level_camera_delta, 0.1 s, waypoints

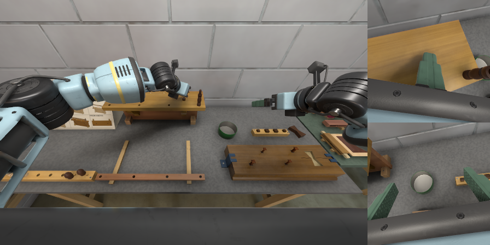R 323 284 364, -6 67 74, 100 0 8, 110. L -1 343 514, 33 72 62, 88 0 -47, 0. Base. Head 0 47. Camera 1400, 0 73 68, 100 0 0

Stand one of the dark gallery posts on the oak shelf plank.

R500500500499500500500 L502533502495499503501 B501500500 E498501
